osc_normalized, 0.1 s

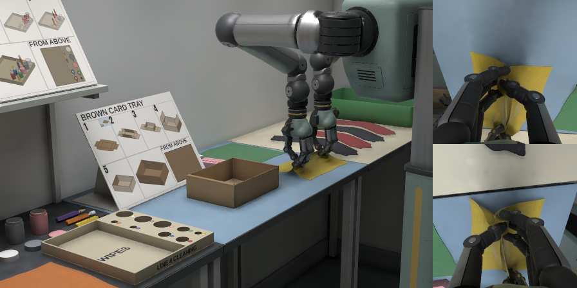R 409 -138 40, -2 -1 -100, -98 -17 2, 0, tips 0 -5 143, 23 0 144, 0 12 148, -23 2 143. L 376 31 42, -3 1 -100, 99 17 -3, 0, tips 0 0 140, 23 0 143, 0 -15 148, -23 -2 144. Base. Camera -1010 1658 646, 71 -65 -25, -68 -74 -1

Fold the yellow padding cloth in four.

[0.003, 0.001, 0.049, 0.000, 0.000, 0.000, 1.00, 0.000, -0.006, 0.007, 0.000, 0.000, 0.000, 0.000, 0.000, 0.000, 0.000, 0.000, 0.000, 0.004, -0.004, 0.048, 0.000, 0.000, 0.000, 1.00, 0.000, 0.000, 0.000, 0.000, -0.006, 0.003, 0.000, 0.000, 0.000, 0.000, 0.000, 0.000, 0.000, 0.000, 0.000]
